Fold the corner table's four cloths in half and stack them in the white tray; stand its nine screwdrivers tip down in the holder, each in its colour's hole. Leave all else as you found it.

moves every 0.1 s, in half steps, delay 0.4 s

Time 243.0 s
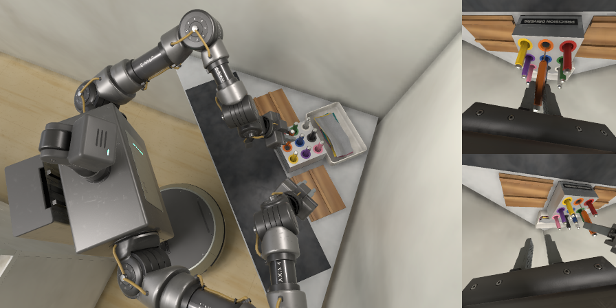C569 R549729309551571549430500572025e521658218 L542743358570570511486499599016e473660398

L498532501
L500530500
L500528500
L500524500
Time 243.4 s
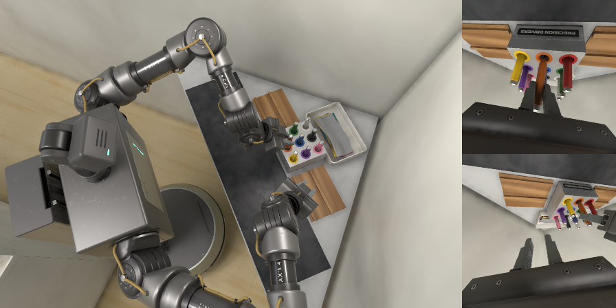C569 R549729309551571549430500572025e521658218 L542753358570571511486499599016e476666397

L500516500
L498508501
hold
hold
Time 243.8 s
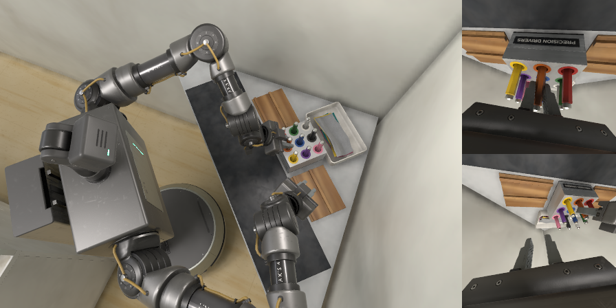C569 R549729309551571549430500572025e521658218 L542759358570571511486499599016e477671397

L500500500
L500500500500500500510
L500500500500500500509
hold
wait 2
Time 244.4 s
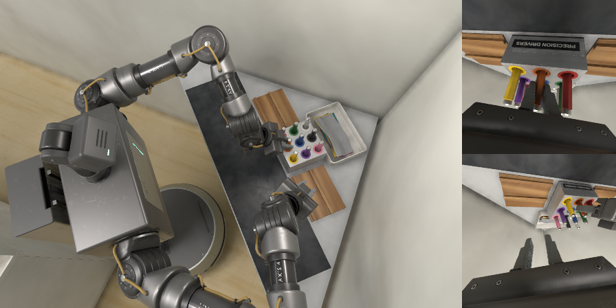C569 R549729309551571549430500572025e521659218 L542760358570571511486499599016e478673397

hold
L493492499
L486486498
L478476496
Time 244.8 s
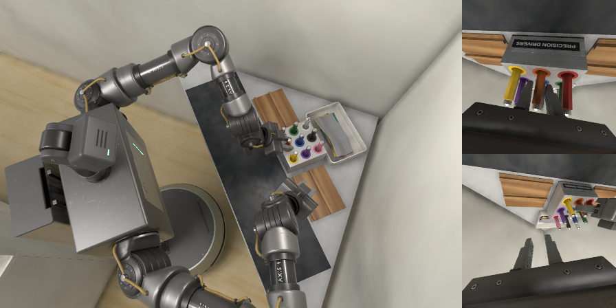C569 R549729309551571549430500572025e521659218 L542760358570571510486499599025e478673397

L472472494
L469468496
L467468497
L469468496
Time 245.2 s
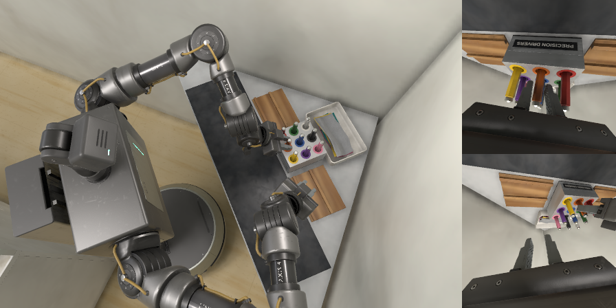C569 R549729309551571549430500572025e521659218 L540759357570571510486499599025e477672397

L470470495e490464489
L476476496
L483482497
L490492498
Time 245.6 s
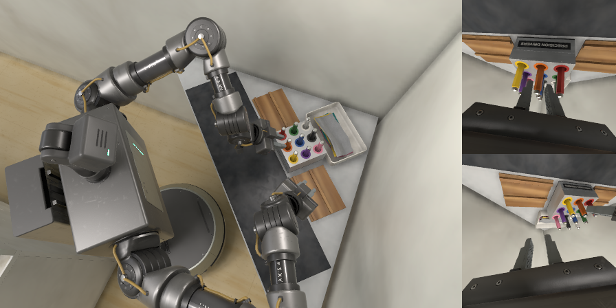C569 R549729309551571549430500572025e521659218 L534752356570570510486499599025e476666397

hold
L500500500
hold
R500500500500500500540 L499498503500500500540
